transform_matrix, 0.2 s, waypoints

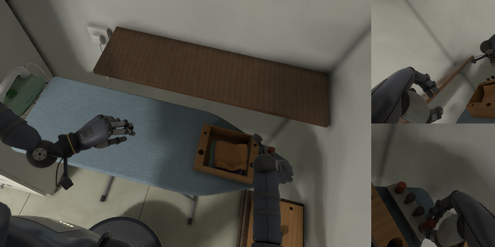R 470 -567 939, 0 0 -100, 42 -91 0, 12, tips 15 32 124, 23 58 125, 6 60 125, -10 43 56, -22 41 51. L 401 -55 1149, 47 -57 -67, -43 51 -74, 24, tips 15 -27 124, 23 -67 125, 7 -66 125, -10 -40 66, -21 -39 60. Base. Camera 120 -253 1833, 47 5 -88, 22 -97 7
right matrix: 0.907 0.421 0.001 0.470 0.421 -0.907 -0.003 -0.567 0.000 0.003 -1.000 0.939; gripper: 0.012; thumb: 0.015 0.032 0.124; index: 0.023 0.058 0.125; middle: 0.006 0.060 0.125; ring: -0.010 0.043 0.056; little: -0.022 0.041 0.051
left matrix: -0.766 -0.433 0.475 0.401 -0.642 0.510 -0.572 -0.055 0.005 -0.743 -0.669 1.149; gripper: 0.024; thumb: 0.015 -0.027 0.124; index: 0.023 -0.067 0.125; middle: 0.007 -0.066 0.125; ring: -0.010 -0.040 0.066; little: -0.021 -0.039 0.060
base: 0.000 0.000 0.000

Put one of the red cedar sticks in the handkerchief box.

right matrix: 0.907 0.421 0.001 0.470 0.421 -0.907 -0.002 -0.566 0.000 0.002 -1.000 0.956; gripper: 0.000; thumb: 0.016 0.045 0.120; index: 0.022 0.050 0.123; middle: 0.006 0.054 0.123; ring: -0.010 0.044 0.056; little: -0.021 0.041 0.051
left matrix: -0.766 -0.433 0.475 0.401 -0.642 0.510 -0.572 -0.055 0.005 -0.743 -0.669 1.148; ring: -0.010 -0.041 0.066
